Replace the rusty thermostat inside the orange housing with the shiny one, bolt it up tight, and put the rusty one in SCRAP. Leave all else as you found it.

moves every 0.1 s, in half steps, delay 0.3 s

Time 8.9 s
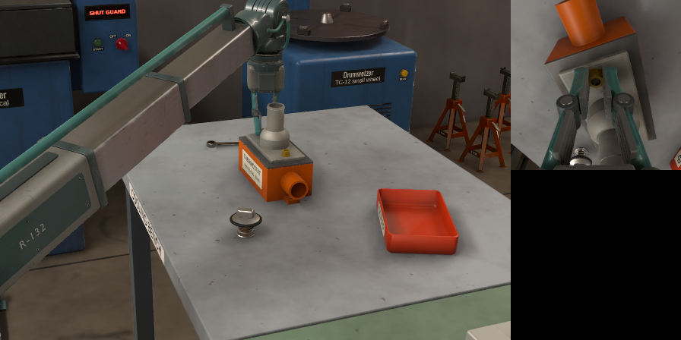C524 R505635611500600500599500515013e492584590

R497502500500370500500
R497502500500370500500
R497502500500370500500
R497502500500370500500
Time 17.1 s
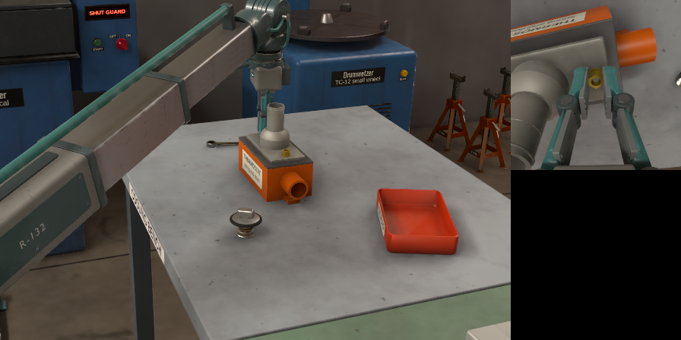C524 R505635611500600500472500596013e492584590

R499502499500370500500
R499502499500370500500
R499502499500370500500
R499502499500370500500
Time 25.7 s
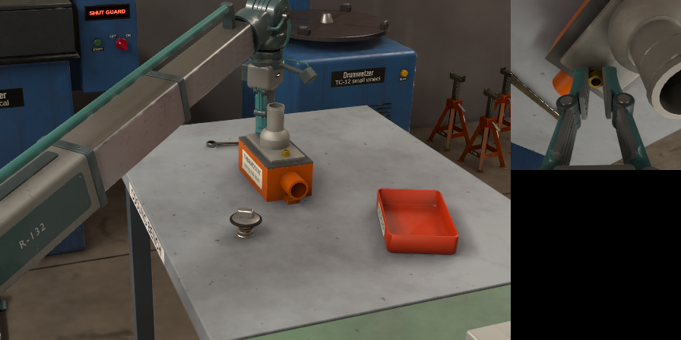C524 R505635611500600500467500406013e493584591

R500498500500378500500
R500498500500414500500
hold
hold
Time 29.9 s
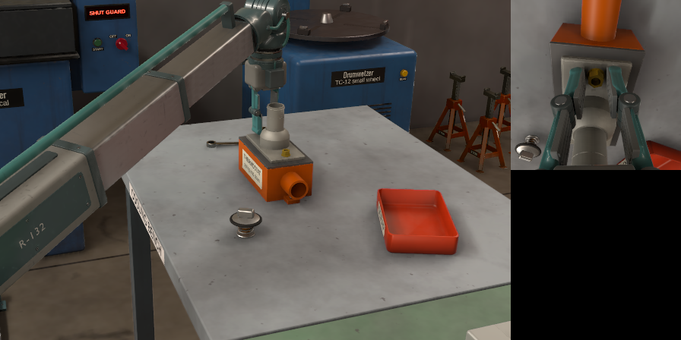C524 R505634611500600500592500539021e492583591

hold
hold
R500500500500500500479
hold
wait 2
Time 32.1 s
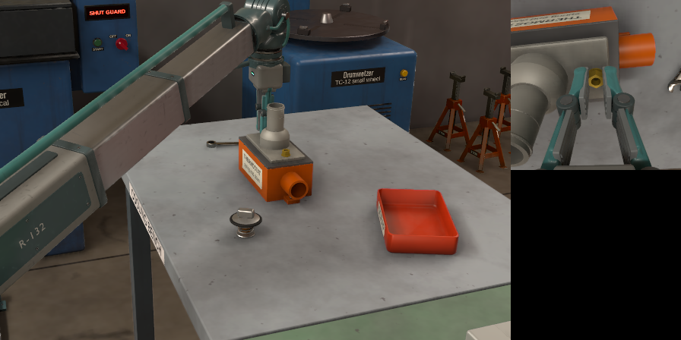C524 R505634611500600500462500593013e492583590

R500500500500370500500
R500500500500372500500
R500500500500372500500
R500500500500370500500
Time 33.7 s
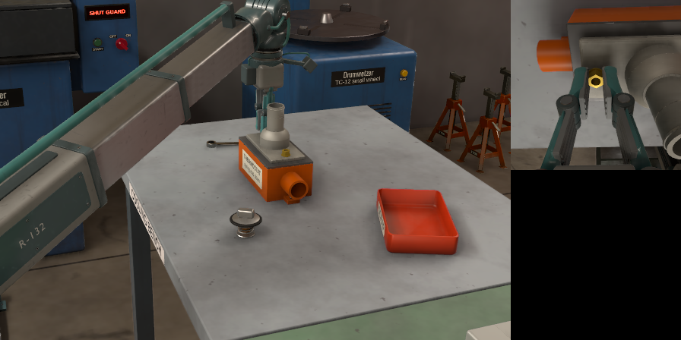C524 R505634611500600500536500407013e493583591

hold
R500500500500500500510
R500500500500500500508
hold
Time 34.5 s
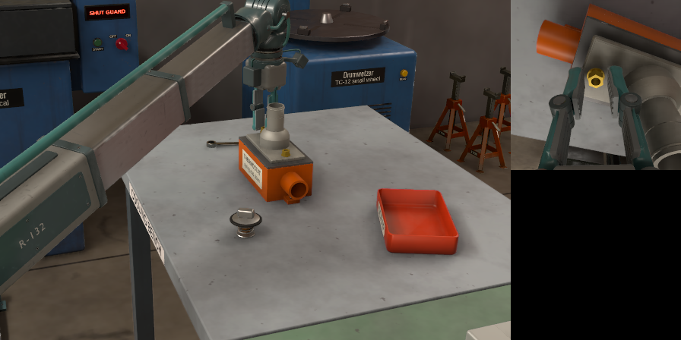C524 R505634611500600500568500426021e493583591

R500500500500616500500
R500500500500626500500
R500500500500628500500
R500500500500630500500
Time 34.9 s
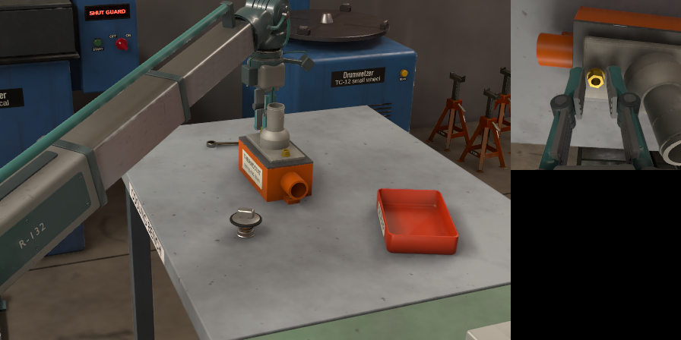C524 R505634611500600500540500408021e493583591

R500500500500630500500
R500500500500630500500
R500500500500628500500
R500500500500628500500
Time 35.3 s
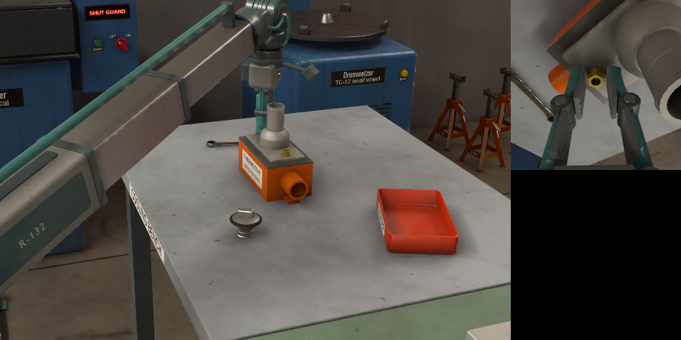C524 R505634611500600500462500408021e493583590

R500500500500628500500
R500500500500630500500
R499500501500630500500
R499500501500630500500
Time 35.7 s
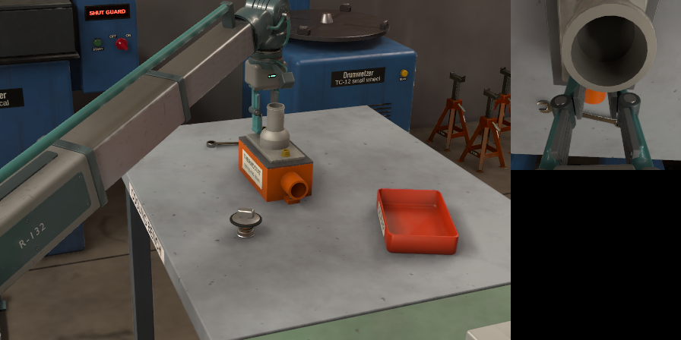C524 R505634611500600500407500463021e493583590

R500500500500628500500
R500500500500628500500
R500500500500628500500
R500500500500630500500
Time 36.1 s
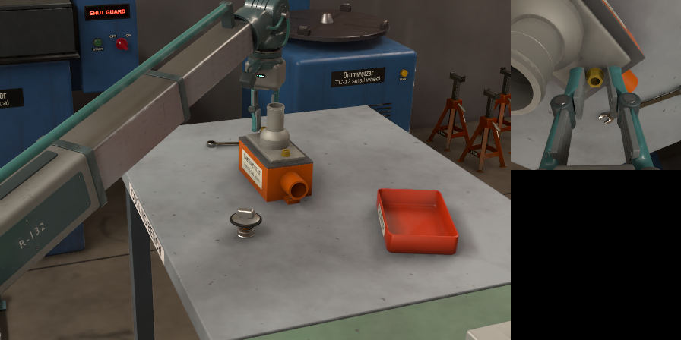C524 R505634612500600500409500542021e492583590

R500500500500630500500
R500500500501630501500
R500500500501628501500
R500500500500628500500
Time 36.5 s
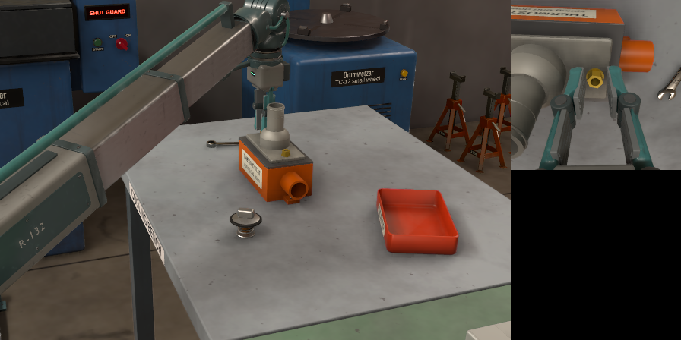C524 R505634612500600500467500595021e492583591

R500500500500628500500
R500500500500630500500
R500500500500630500500
R500500500500622500500
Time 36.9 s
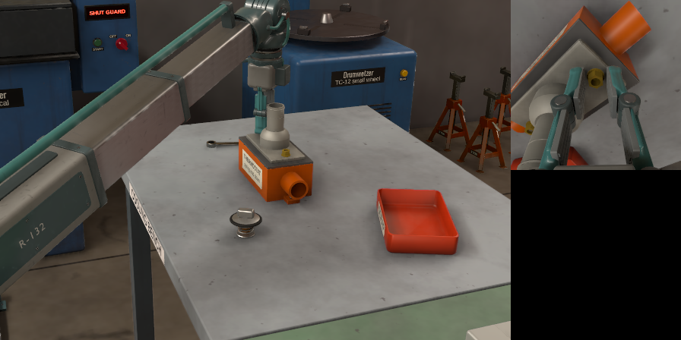C524 R505634611500600500545500589021e492583590

R500500500500584500500
R500500500500542500500
hold
hold
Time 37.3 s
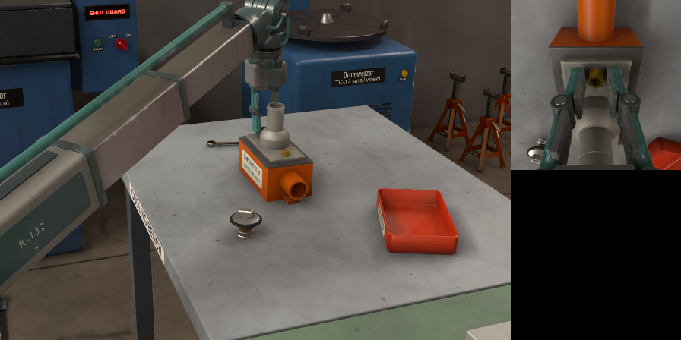C524 R505634612500600500595500532021e492583591

hold
R500500500500500500479
hold
hold
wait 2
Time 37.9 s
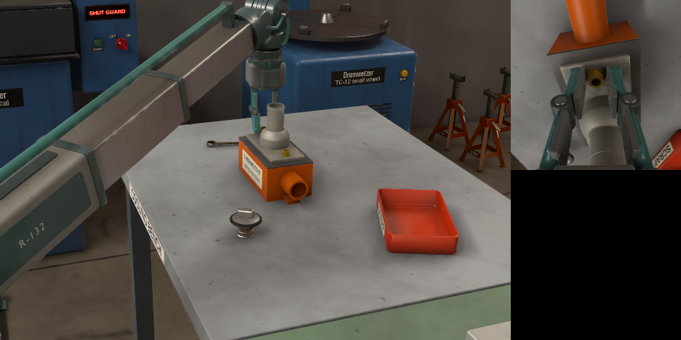C524 R505634612500600500598500522021e492583591

hold
R500500500500492500500
R500500500500454500500
R500498500500412500500
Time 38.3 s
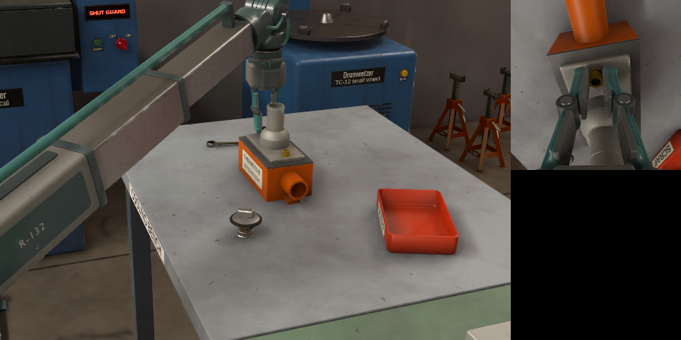C524 R505634612500600500598500521013e492583591

R500498500500384500500
R500498500500374500500
R500498500500372500500
R500498500500372500500
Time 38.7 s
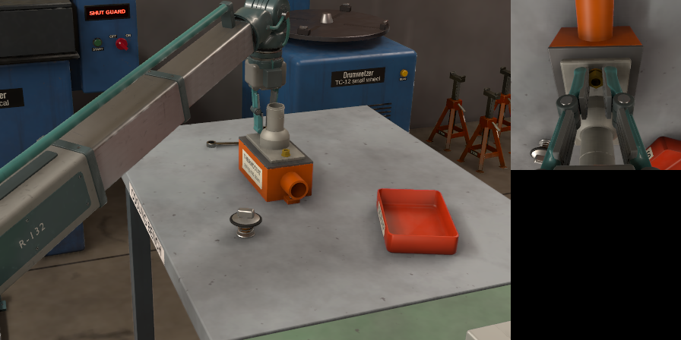C524 R505634612500600500589500545013e492583591

R500498500500372500500
R500498500500370500500
R500498500500370500500
R500498500500370500500
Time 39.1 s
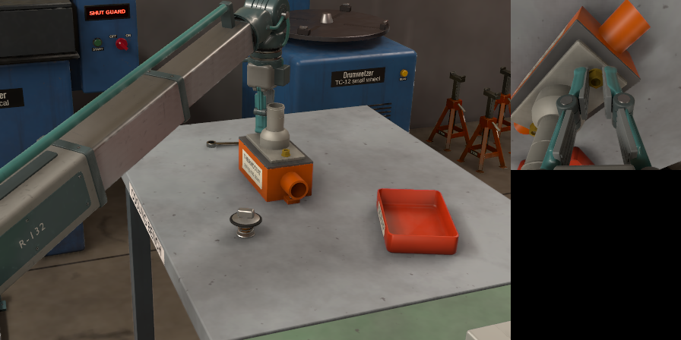C524 R505634611500600500531500595013e492583590

R500498500500372500500
R501498501500372500500
R501498501500370500500
R501498501500370500500
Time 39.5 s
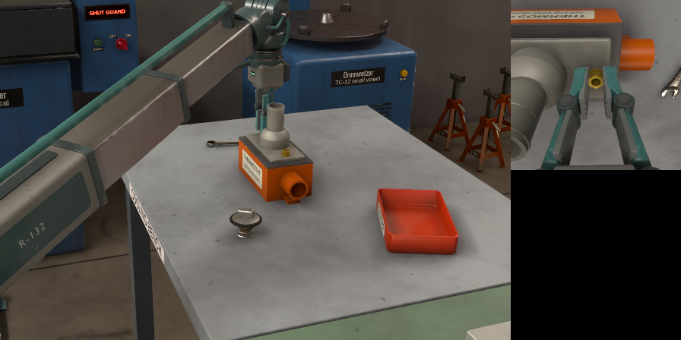C524 R505634611500600500453500588013e492583590

R499498501500370500500
R500500500500372500500
R500502500500372500500
R500502500500372500500
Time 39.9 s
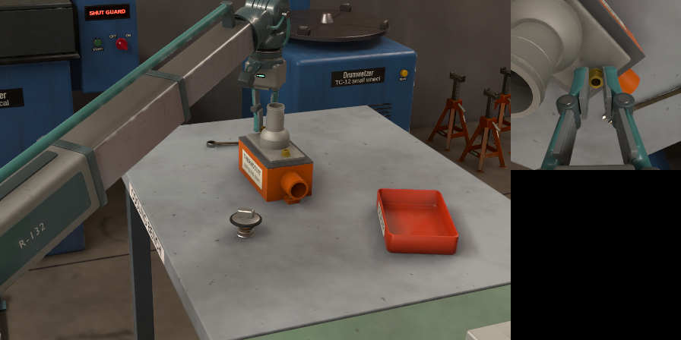C524 R505634611500600500407500537013e492583590

R499500501500370500500
R499500501500370500500
R499500501500370500500
R500500500500372500500
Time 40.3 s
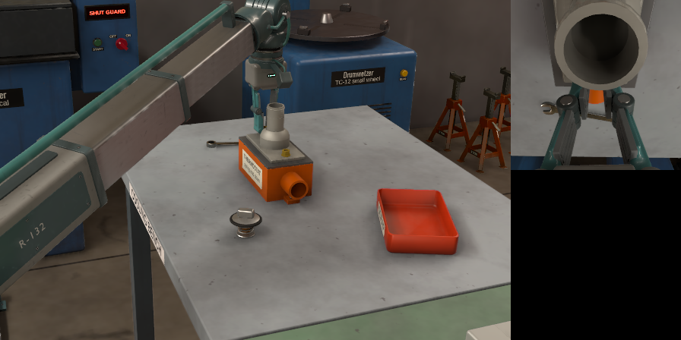C524 R505634611500600500409500459013e493583590

R500500500500372500500
R500500500500370500500
R500498500500370500500
R500498500500378500500
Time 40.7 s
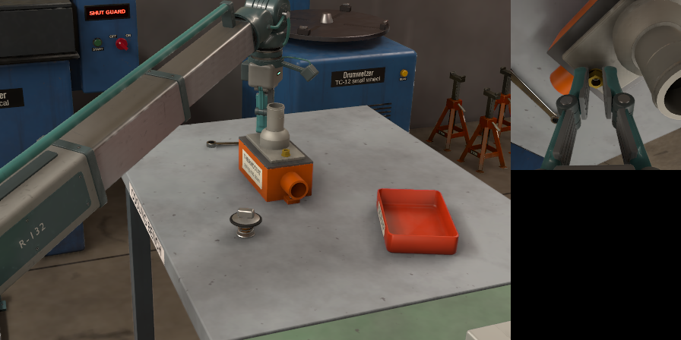C524 R505634611500600500467500406013e492583591

R500500500500416500500
R500500500500458500500
hold
hold
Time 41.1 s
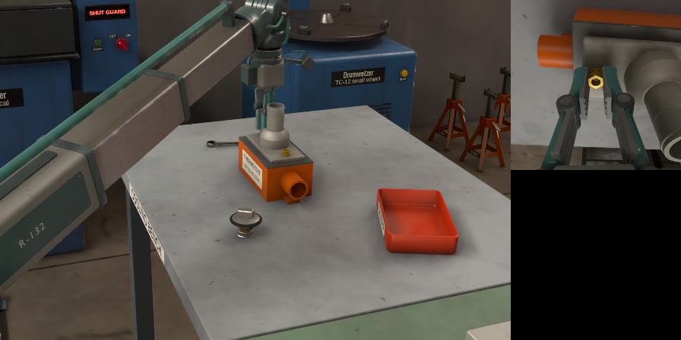C524 R505634611500600500553500415013e492583591

hold
R500500500500500500510
R500500500500500500508
hold
hold
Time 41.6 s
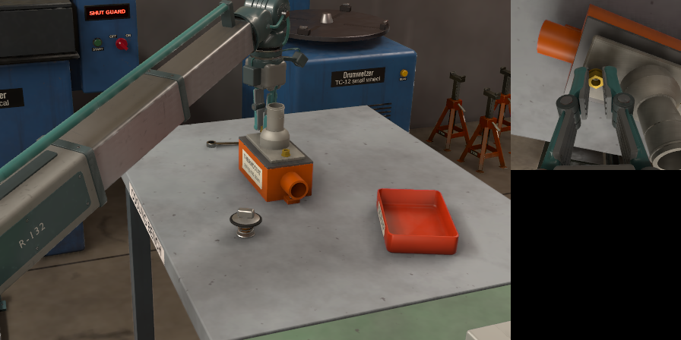C524 R505634611500600500568500427013e492583591

R500500500500508500500
R500500500500546500500
R500500500500588500500
R500500500500616500500
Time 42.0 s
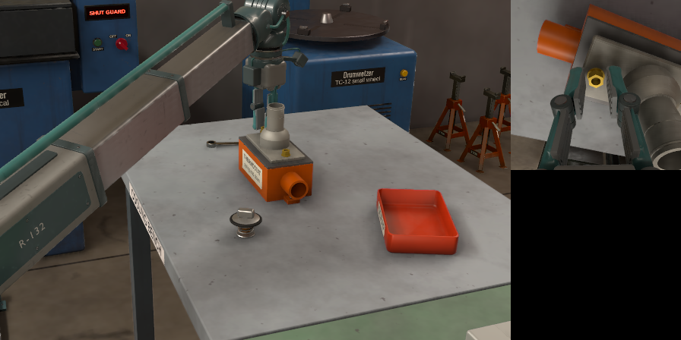C524 R505634611500600500568500427021e492583591

R500500500500626500500
R500500500500628500500
R500500500500628500500
R500500500500628500500
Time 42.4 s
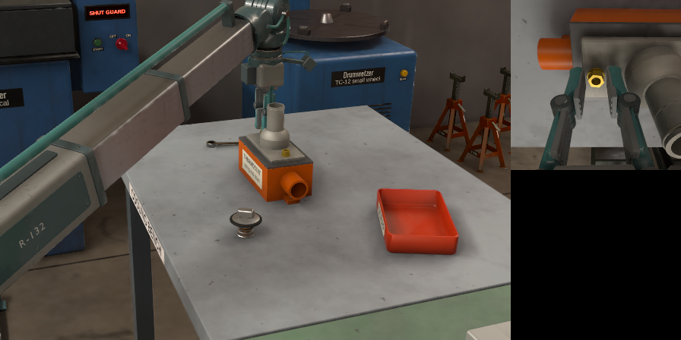C524 R505634611500600500530500405021e492583591

R500500500500630500500
R500500500500630500500
R500500500500630500500
R500500500500628500500
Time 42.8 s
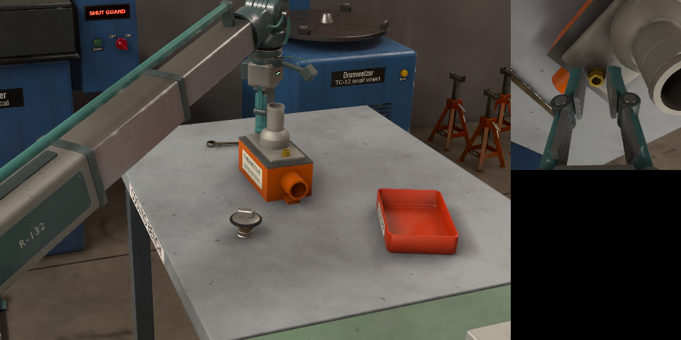C524 R505634611500600500453500412021e492583591

R500500500500628500500
R500500500500628500500
R500500500500630500500
R500500500500630500500
